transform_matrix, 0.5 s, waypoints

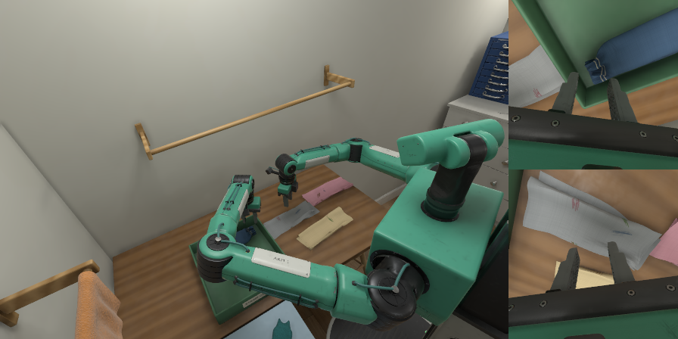R 583 -30 905, 1 0 -100, 32 -95 0, 38. L 642 160 904, 1 0 -100, 80 61 1, 38. Base. Camera 29 605 1730, 61 -52 -60, -71 -69 -13
right matrix: 0.948 0.318 0.014 0.583 0.318 -0.948 0.002 -0.030 0.014 0.003 -1.000 0.905; gripper: 0.038
left matrix: -0.606 0.795 0.012 0.642 0.795 0.606 0.000 0.160 -0.007 0.010 -1.000 0.904; gripper: 0.038
base: 0.000 0.000 0.000

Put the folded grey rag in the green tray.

right matrix: 0.998 -0.069 0.011 0.559 -0.069 -0.998 0.003 -0.100 0.010 -0.003 -1.000 0.888
left matrix: -0.858 0.514 0.007 0.615 0.514 0.858 -0.007 0.088 -0.010 -0.002 -1.000 0.886; gripper: 0.035
